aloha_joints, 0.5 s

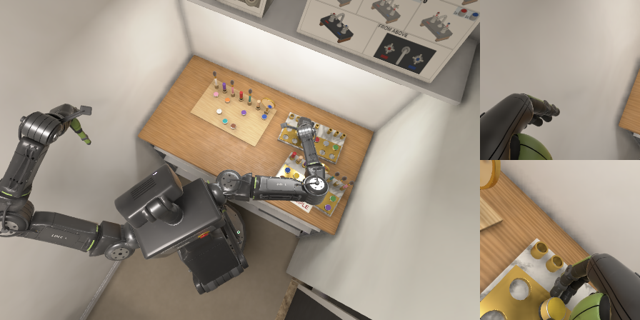R joints 87 126 -106 99 69 -38 33, 191 -700 58, 0 0 -100, 68 -73 0, 23, tips 15 28 124, 24 66 125, 6 66 125, -10 43 56, -22 42 51. L joints -35 147 92 88 105 -102 57, 399 127 535, 0 0 -100, -100 0 0, 96, tips 15 12 123, 21 -106 124, 4 -106 125, -13 -107 122, -28 -104 102. Torso joints 447. Base. Camera -180 -152 1304, 28 -15 -95, -48 -88 0
[-0.606, 2.566, 1.602, 1.533, 1.839, -1.776, 0.991, 1.00, 0.015, 0.012, 0.123, 0.021, -0.106, 0.124, 0.004, -0.106, 0.125, -0.013, -0.107, 0.122, -0.028, -0.104, 0.102, 1.519, 2.194, -1.853, 1.725, 1.202, -0.660, 0.568, 0.24, 0.015, 0.028, 0.124, 0.024, 0.066, 0.125, 0.006, 0.066, 0.125, -0.010, 0.043, 0.056, -0.022, 0.042, 0.051, 0.447, 0.000, 0.000, 0.000]

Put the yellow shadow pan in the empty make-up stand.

[-0.605, 2.567, 1.602, 1.530, 1.839, -1.777, 0.990, 1.00, 0.015, 0.012, 0.123, 0.021, -0.106, 0.124, 0.004, -0.106, 0.125, -0.013, -0.107, 0.122, -0.028, -0.104, 0.102, 1.516, 2.187, -1.865, 1.716, 1.193, -0.643, 0.576, 0.09, 0.016, 0.037, 0.122, 0.023, 0.061, 0.124, 0.006, 0.061, 0.123, -0.010, 0.043, 0.056, -0.022, 0.042, 0.051, 0.446, 0.000, 0.000, 0.000]
